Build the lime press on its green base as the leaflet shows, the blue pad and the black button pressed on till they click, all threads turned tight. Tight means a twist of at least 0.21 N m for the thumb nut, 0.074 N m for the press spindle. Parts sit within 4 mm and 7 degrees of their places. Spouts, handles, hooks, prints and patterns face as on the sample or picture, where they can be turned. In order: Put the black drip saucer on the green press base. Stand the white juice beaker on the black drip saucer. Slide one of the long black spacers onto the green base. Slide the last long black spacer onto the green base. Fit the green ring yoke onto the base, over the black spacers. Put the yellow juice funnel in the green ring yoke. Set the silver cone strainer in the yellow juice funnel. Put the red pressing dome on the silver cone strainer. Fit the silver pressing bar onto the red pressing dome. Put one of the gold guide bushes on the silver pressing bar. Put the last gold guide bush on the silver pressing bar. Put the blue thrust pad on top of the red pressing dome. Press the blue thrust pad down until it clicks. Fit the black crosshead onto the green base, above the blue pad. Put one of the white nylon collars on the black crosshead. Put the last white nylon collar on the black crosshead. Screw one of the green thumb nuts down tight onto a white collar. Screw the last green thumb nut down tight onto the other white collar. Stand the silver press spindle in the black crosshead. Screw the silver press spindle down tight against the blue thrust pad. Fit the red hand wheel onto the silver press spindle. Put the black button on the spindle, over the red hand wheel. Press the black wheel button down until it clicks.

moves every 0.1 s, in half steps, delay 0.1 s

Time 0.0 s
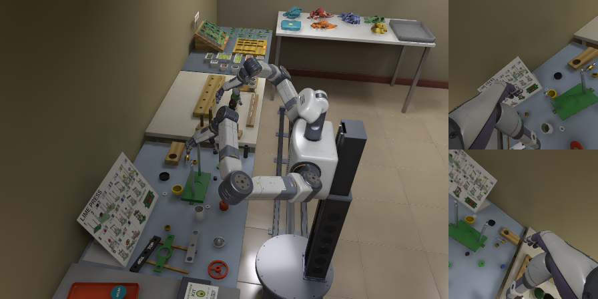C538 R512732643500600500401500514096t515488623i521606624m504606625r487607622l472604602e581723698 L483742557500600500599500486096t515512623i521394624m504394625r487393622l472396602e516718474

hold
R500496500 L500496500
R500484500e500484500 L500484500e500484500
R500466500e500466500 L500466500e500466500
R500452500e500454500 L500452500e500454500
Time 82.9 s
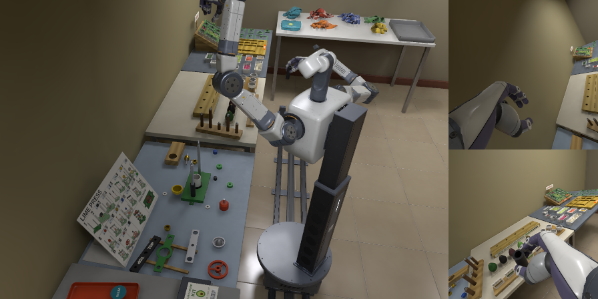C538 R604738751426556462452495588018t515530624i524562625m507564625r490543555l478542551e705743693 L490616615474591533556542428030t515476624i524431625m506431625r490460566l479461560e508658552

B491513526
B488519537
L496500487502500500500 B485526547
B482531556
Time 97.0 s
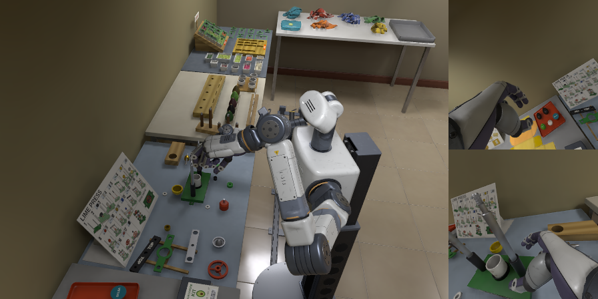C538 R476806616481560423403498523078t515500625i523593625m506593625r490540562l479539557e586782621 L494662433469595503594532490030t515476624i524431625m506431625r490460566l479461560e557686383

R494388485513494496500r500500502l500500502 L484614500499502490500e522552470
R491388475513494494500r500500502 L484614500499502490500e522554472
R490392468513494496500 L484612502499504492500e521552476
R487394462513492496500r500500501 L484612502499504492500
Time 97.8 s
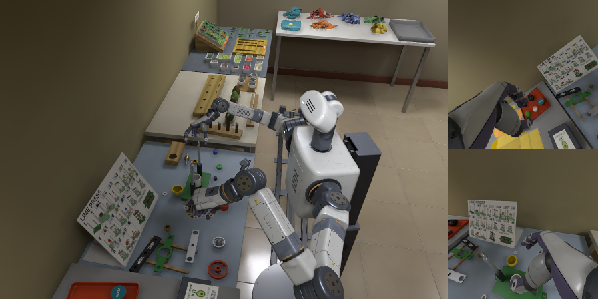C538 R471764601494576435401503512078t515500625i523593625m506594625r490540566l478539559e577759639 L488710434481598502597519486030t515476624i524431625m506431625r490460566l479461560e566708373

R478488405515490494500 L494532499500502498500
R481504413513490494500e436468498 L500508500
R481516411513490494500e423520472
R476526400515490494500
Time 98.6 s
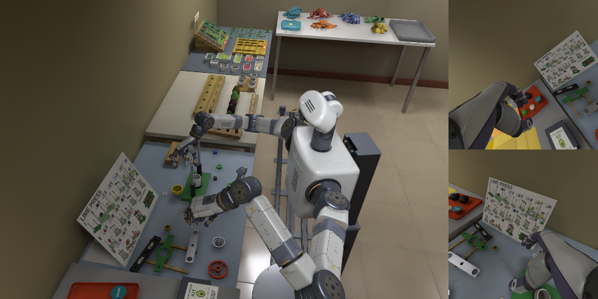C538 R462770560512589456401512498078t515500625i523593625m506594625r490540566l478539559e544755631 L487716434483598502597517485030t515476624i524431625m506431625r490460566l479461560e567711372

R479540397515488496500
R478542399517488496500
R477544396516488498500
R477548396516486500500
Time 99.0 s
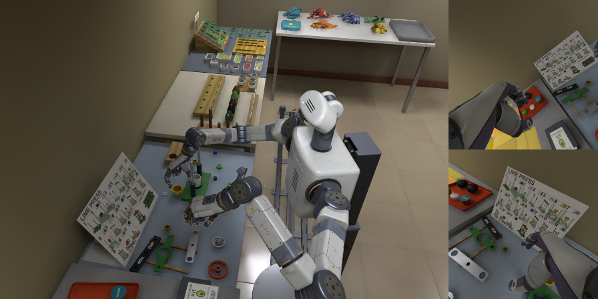C538 R458777541517592466402516492078t515500625i523593625m506594625r490540566l478539559e528762614 L487716434483598502597517485030t515476624i524431625m506431625r490460566l479461560e567711372

R478550399516486504500
R480552403515484506500
R480558403515484508500
R479560407515484510500
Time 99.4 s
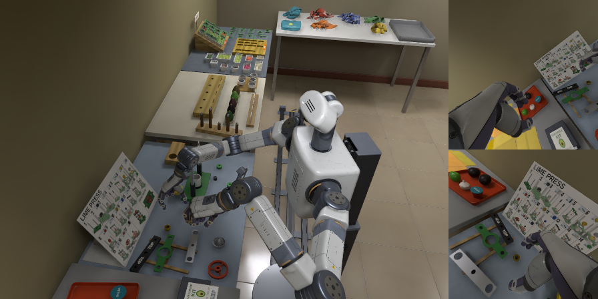C538 R453789518519596481403515482078t515500625i523593625m506594625r490540566l478539559e518765596 L487716434483598502597517485030t515476624i524431625m506431625r490460566l479461560e567711372

R481564407515482512500
R481566411512482516500
R481570413512482518500
R482574417510480517500
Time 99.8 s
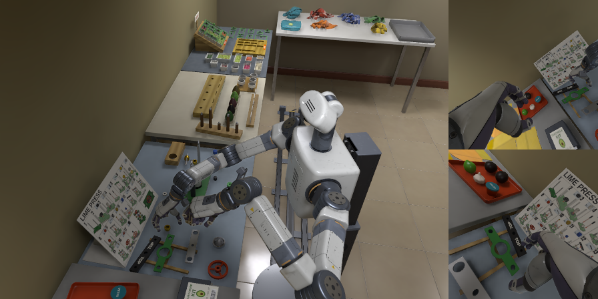C538 R449801501513599492405511472078t515500625i523593625m506594625r490540566l478539559e513767579 L487716434483598502597517485030t515476624i524431625m506431625r490460566l479461560e567711372

R485566430508482517500
R487558442506486517500e502506452
R492538465502492512500
hold
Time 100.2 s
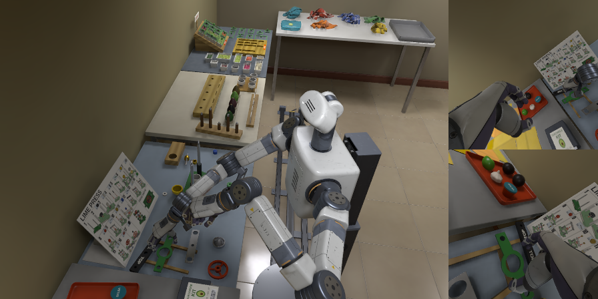C538 R444816485501600500408501460078t515500625i523593625m506594625r490540566l478539559e513769565 L487716434483598503597517485030t515476624i524431625m506431625r490460566l479461560e567711372

R500502500 L500500502
R500500502500500500500
hold
hold
R500514502
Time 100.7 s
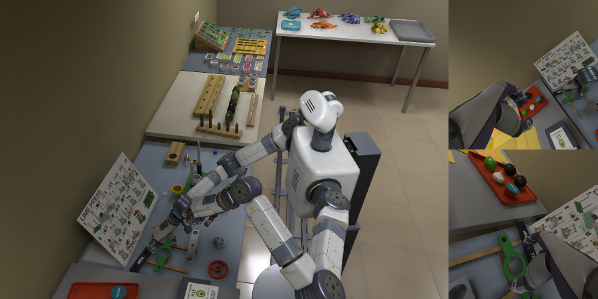C538 R444817484500600500409500459078t515500625i523593625m506594625r490540566l478539559e513769564 L487716434483598503597517485030t515476624i524431625m506431625r490460566l479461560e567711372

R498534504
R498542504
R498536502
R500528500
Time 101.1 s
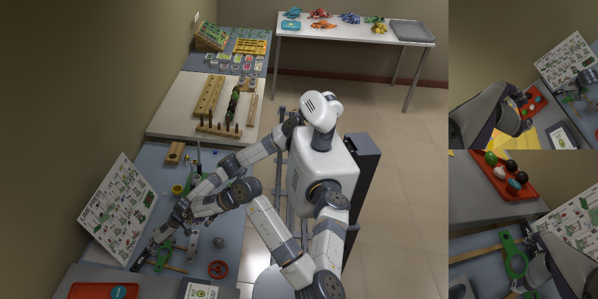C538 R444821485500600500409500459078t515500625i523593625m506594625r490540566l478539559e514771563 L487716434483598503597517485030t515476624i524431625m506431625r490460566l479461560e567711372

R502524500
R502516500
R500506500
hold
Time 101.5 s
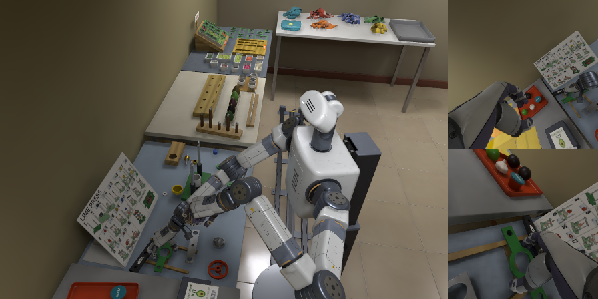C538 R444827485500600500409500459078t515500625i523593625m506594625r490540566l478539559e516772562 L487716434483598503597517485030t515476624i524431625m506431625r490460566l479461560e567711372

hold
Rt500501500i501498500m500498500
R500500500t500511500i501488500m500488500
Rm500488500
Rt500510500i500489500m500488500
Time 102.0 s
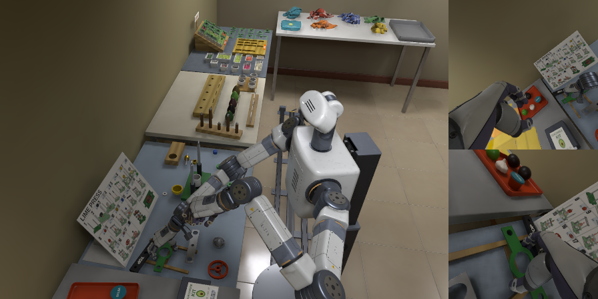C538 R444828485500600500409500459072t515503625i524590626m506590625r490540566l478539559e516772562 L487716434483598503597517485030t515476624i524431625m506431625r490460566l479461560e567711372

Rt500500499i499500500m500499500
Rt501512500i499496500m500495499r500500498l501500499
Rt501525498i499491499m500490498r500500497l501500497
Rt502531496i499487498m500486497
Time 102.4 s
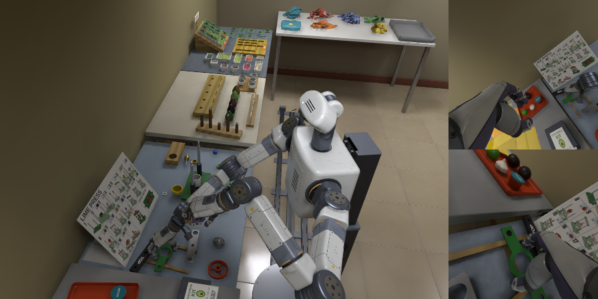C538 R444828485500600500409500459065t515505624i524583626m506585626r490540566l478539559e516772562 L487716434483598503597517485030t515476624i524431625m506431625r490460566l479461560e567711372

Rt501529496r500500497
Rt502530495i499485498m500483496r500500497l501500498
Rm500483497l501500498
Rr500500497l500500498
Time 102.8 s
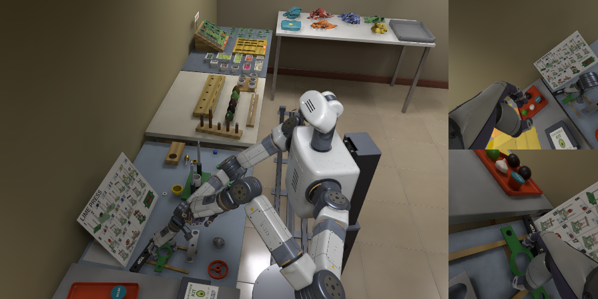C538 R444828485500600500409500459061t515508624i524583625m506585625r490540562l479539556e516772562 L487716434483598503597517485030t515476624i524431625m506431625r490460566l479461560e567711372

Rl500500498
hold
R500488500r500501497l500501498
R500472500
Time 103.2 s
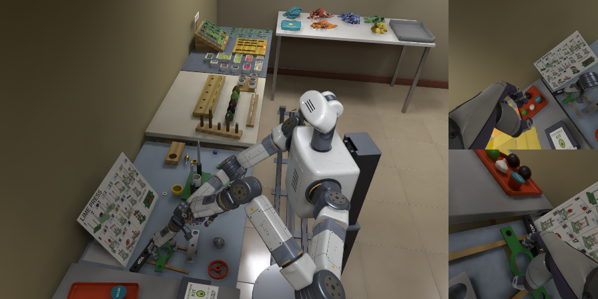C538 R444828485500600500409500459060t515508624i525582625m506585625r490540559l479539553e516772562 L487716434483598503597517485030t515476624i524431625m506431625r490460566l479461560e567711372

R500442500
R500412500r499501499l500501499
R501394508e475464525
R503390525
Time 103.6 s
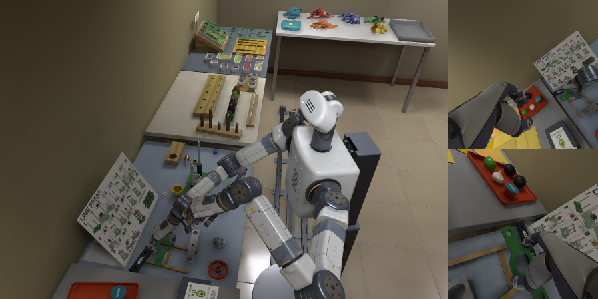C538 R444814485500600500409500459060t515508624i525582625m506585625r490541557l478541552e514770564 L487716434483598503597517485030t515476624i524431625m506431625r490460566l479461560e567711372

R512410550502500500500r500502499l500501499
R516428579504500500500
R520444597504502500500
R521452603
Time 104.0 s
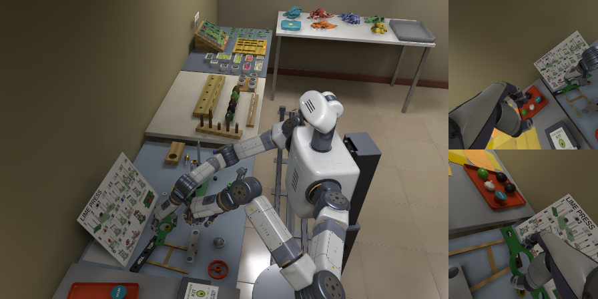C538 R447796497499600502409499459060t515508624i525582625m506585625r490543556l478542551e511764575 L487716434483598503597517485030t515476624i524431625m506431625r490460566l479461560e567711372

R522450601
R520444599502500500500e517474589
R518436595
R516430595502500498500
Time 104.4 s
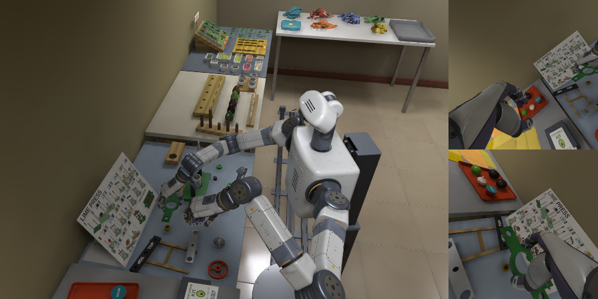C538 R451785518498600503408499460060t515508624i525582625m506585625r490543556l478542551e514761594 L487716434483598503597517485030t515476624i524431625m506431625r490460566l479461560e567711372

R517428591500500496500
R517428589
R519432591500498498500
R520440595500498498500
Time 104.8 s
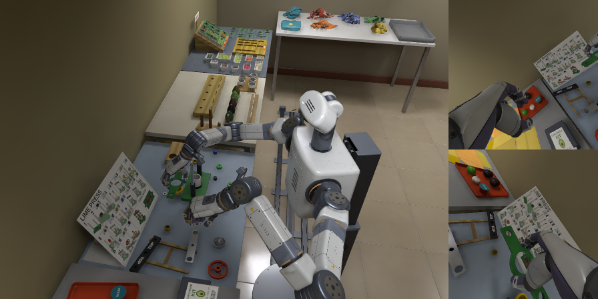C538 R455770537499600503408500460060t515508624i525582625m506585625r490543556l478542551e519754609 L487716434483598503597517485030t515476624i524431625m506431625r490460566l479461560e567711372

R526450602498498498500
R529464604
R533478609
R535492609
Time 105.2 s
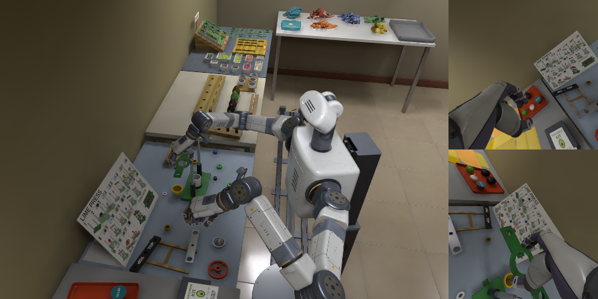C538 R460761556500600502409500459060t515508624i525582625m506585625r490543556l478542551e529747624 L487716434483598503597517485030t515476624i524431625m506431625r490460566l479461560e567711372

R537506607498500498500e597454577
R539516606
R535520593498502500500
R529520576
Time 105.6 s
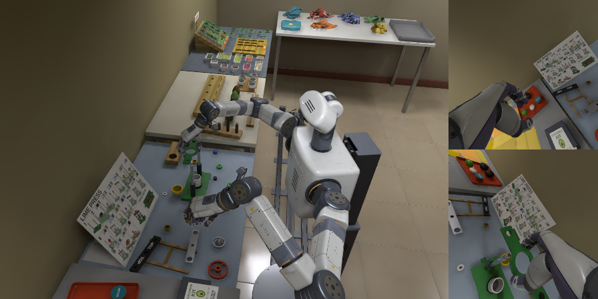C538 R469762581500600501409501459060t515508624i525582625m506585625r490543556l478542551e549738640 L487716434483598503597517485030t515476624i524431625m506431625r490460566l479461560e567711372

R518512549
hold
R500502502
hold
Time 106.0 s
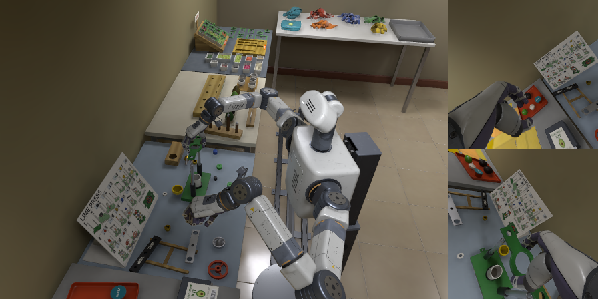C538 R472764589500600500409500459060t515508624i525582625m506585625r490543556l478542551e561728646 L487716434483598503597517485030t515476624i524431625m506431625r490460566l479461560e567711372

hold
R502508500504502502500
R502520500507504505500
R500534500508504503500
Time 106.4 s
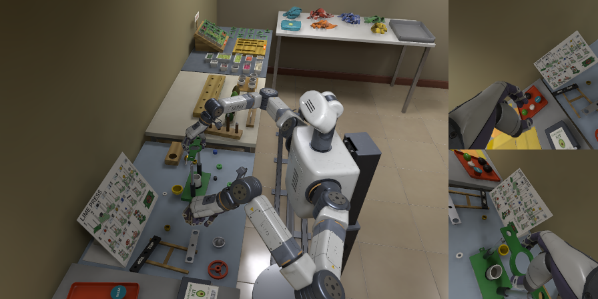C538 R472765589500600501408500460060t515508624i525582625m506585625r490543556l478542551e561728646 L487716434483598503597517485030t515476624i524431625m506431625r490460566l479461560e567711372

R500544500
R500534500
hold
hold
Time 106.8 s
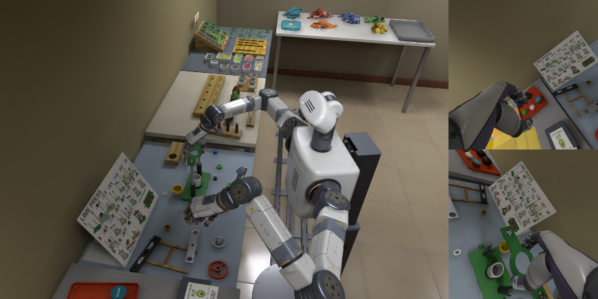C538 R472773590499600505408500461060t515508624i525582625m506585625r490543556l478542551e561729646 L487716434483598503597517485030t515476624i524431625m506431625r490460566l479461560e567711372

hold
R500504500
R500510500500500502500
R500514500
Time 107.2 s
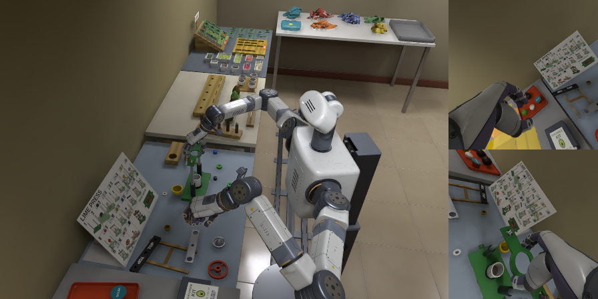C538 R472774590498600505408500461060t515508624i525582625m506585625r490543556l478542551e561729646 L487716434483598503597517485030t515476624i524431625m506431625r490460566l479461560e567711372

R500512500
hold
hold
hold
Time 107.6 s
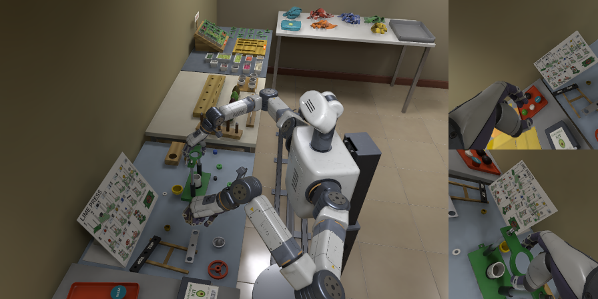C538 R472776590498600504408500462060t515508624i525582625m506585625r490543556l478542551e562729646 L487716434483598503597517485030t515476624i524431625m506431625r490460566l479461560e567711372

R502518500
R502540500
R500562500
R500574500
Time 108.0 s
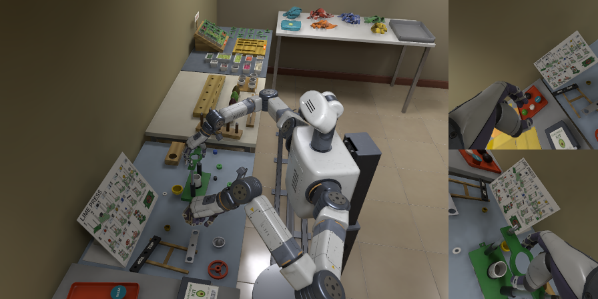C538 R472781590498600504408500462060t515508624i525582625m506585625r490543556l478542551e562730646 L487716434483598503597517485030t515476624i524431625m506431625r490460566l479461560e567711372

R500580500
R500578500
R500568498
R502558500
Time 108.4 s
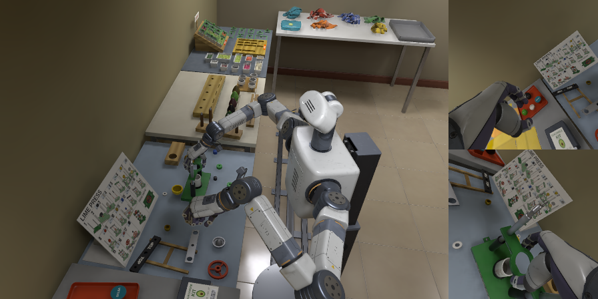C538 R472798590498600504408500462060t515508624i525582625m506585625r490543556l478542551e561735645 L487716434483598503597517485030t515476624i524431625m506431625r490460566l479461560e567711372

R502540500
R500526500
hold
hold
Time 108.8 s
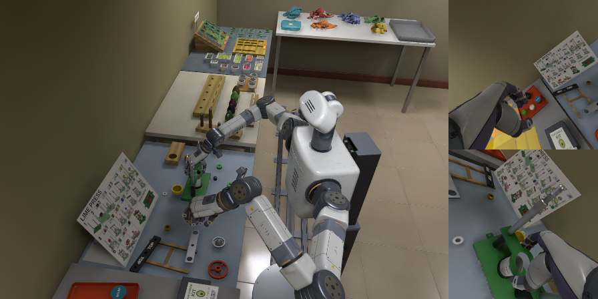C538 R472805590498600504408500461060t515508624i525582625m506585625r490543556l478542551e561739644 L487716434483598503597517485030t515476624i524431625m506431625r490460566l479461560e567711372

R500500500
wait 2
R500498500t501524497i498489499m500487497
Rt500509500i499496500m500495499
Rt500499500i500501500m500501500
R500498500t500497500i500503500m500503500
Rt500496500i500505500m500505500
R500496500t500490500i500513500m500512500r500499502l500499501
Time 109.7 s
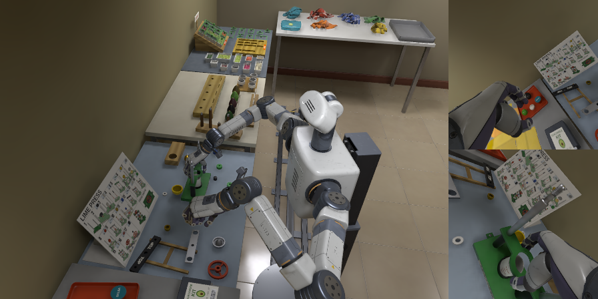C538 R472805590498600504408500462063t515506624i524583625m506586625r490543556l478542551e561739644 L487716434483598503597517485030t515476624i524431625m506431625r490460566l479461560e567711372

R502478500t500492500i500510500m500508500r500498506l501498505
R508460499t500496500m500503500r500498504l500498504
R531448494t500501500r500498507l501498506
R556444491
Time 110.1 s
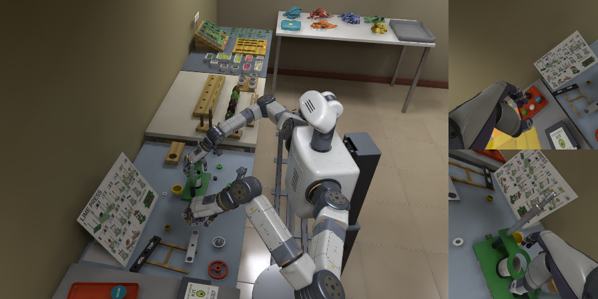C538 R472801590498600504408499462083t515497624i524595625m506596625r490541560l478540554e562737645 L487716434483598503597517485030t515476624i524431625m506431625r490460566l479461560e567711372

R570446489r500499505l501499504
R572450489r500500502
R560458491l500500501
R545470494
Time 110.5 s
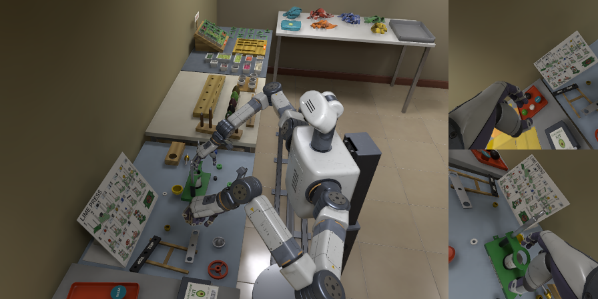C538 R485790587497600505408499462081t515499624i524595625m506595625r490540566l479539559e569719648 L487716434483598503597517485030t515476624i524431625m506431625r490460566l479461560e567711372

R525484497
R508496499
hold
hold
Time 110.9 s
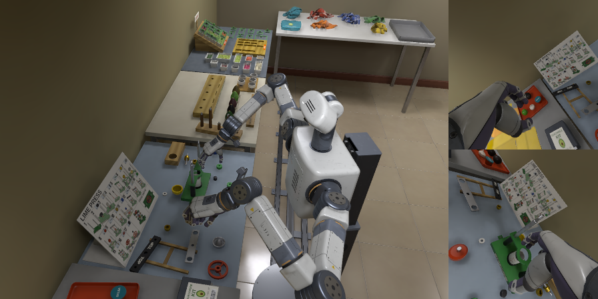C538 R492786586497600505408499462081t515499624i524595625m506595625r490540566l479539559e572710648 L487716434483598503597517485030t515476624i524431625m506431625r490460566l479461560e567711372

B500499499
B499497492
B498491478
B497485462
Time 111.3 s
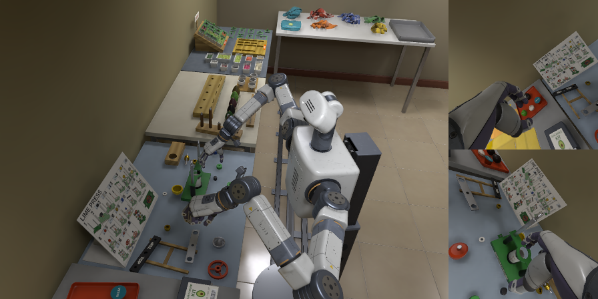C538 R493786589498600505407500463081t515499624i524595625m506595625r490540566l479539559e573710649 L486716436483598503597517483030t515476624i524431625m506431625r490460566l479461560e566711373

B495479448
B494474436
R501500504 B495471430
B497470428
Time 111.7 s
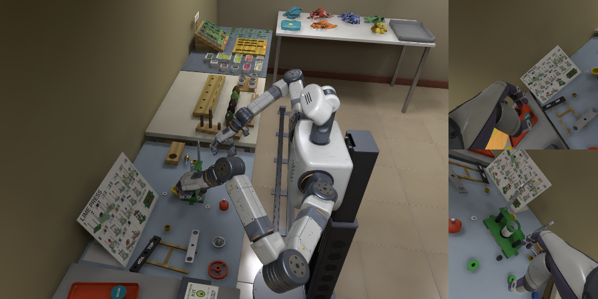C538 R508786616498600505402499478081t515499624i524595625m506595625r490540566l479539559e594710660 L477716466484599506593517468030t515476624i524431625m506431625r490460566l479461560e548711388

B498471430
B500474436
B501478445
B501483457
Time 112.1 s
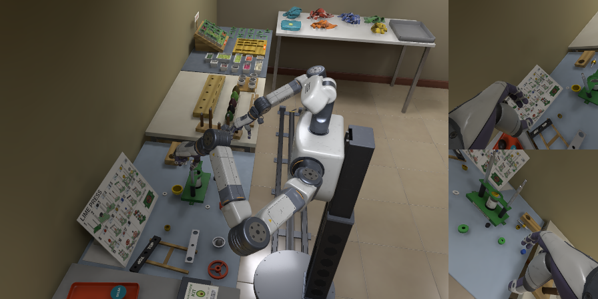C538 R531786646499600505400499498081t515499624i524595625m506595625r490540566l479539559e625710672 L471716506485599509585517450030t515476624i524431625m506431625r490460566l479461560e524711415

B502489473
hold
hold
hold
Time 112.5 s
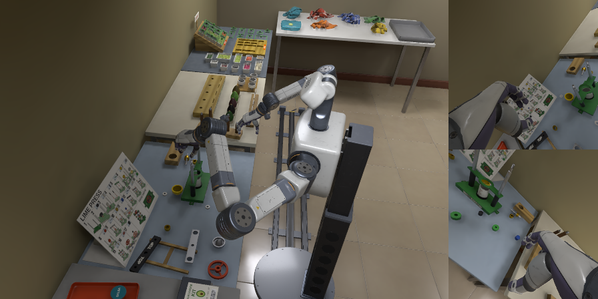C538 R540786655500600505400499505081t515499624i524595625m506595625r490540566l479539559e639710675 L470716519486599509581517444030t515476624i524431625m506431625r490460566l479461560e515711429

hold
hold
hold
hold
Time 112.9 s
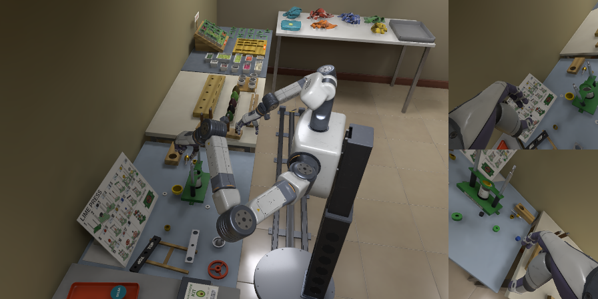C538 R540786654500600505400499505081t515499624i524595625m506595625r490540566l479539559e638710675 L470716518486598510581517445030t515476624i524431625m506431625r490460566l479461560e515711428

hold
hold
hold
hold
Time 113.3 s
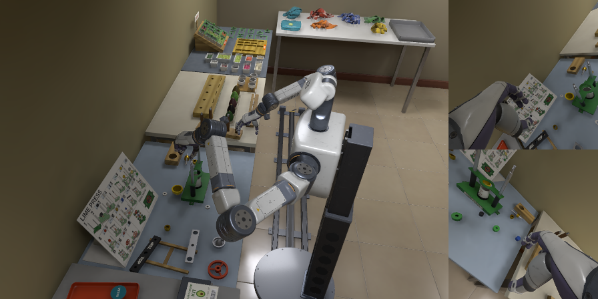C538 R539786654500600505400500505081t515499624i524595625m506595625r490540566l479539559e638710675 L470716518486598510581517445030t515476624i524431625m506431625r490460566l479461560e515711428

L494524517498506500500t500513500i500487500m501487500
L488552533498512498500t500525500i500475500m501475500
L482574544499516496500t500524500i500476500m500477500
L478582550499518496500m500486500
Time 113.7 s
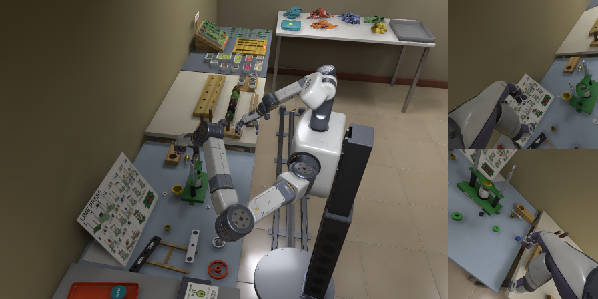C538 R540786654500600505400499505081t515499624i524595625m506595625r490540566l479539559e638710675 L469723523487599510578516440063t515492625i524413625m507414626r490460566l479461560e514712429

L477588554496520498500
L479588556496520498500
L479588558498520498500e474526531
L479588556498520498500
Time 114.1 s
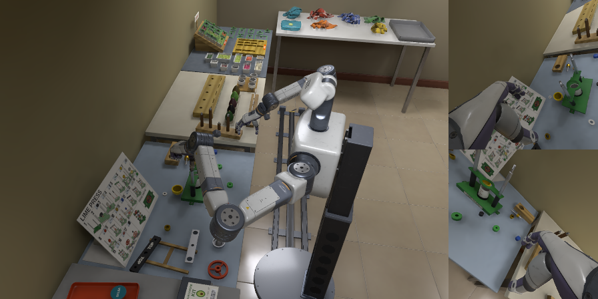C538 R540786654500600505400500505081t515499624i524595625m506595625r490540566l479539559e638710675 L464741534491599509569512429082t515502624i524405625m506405625r490460566l479461560e508719435

L477588554496520498500
L479590556496520498500
L479588556496520498500
L479588556498520498500
